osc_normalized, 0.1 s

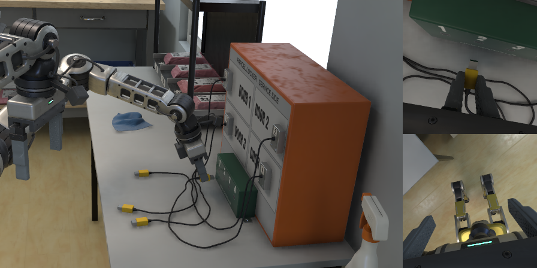R 279 -9 330, 0 0 -100, 0 -100 0, 110. L 467 527 60, 31 16 -94, 45 -89 0, 17. Base. Camera 720 -813 782, -18 90 -40, 97 22 7

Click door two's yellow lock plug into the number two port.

[0.000, 0.000, 0.000, 0.000, 0.000, 0.000, -1.00, 0.004, 0.001, 0.000, 0.000, 0.000, 0.000, 1.00, 0.000, 0.000, 0.000]
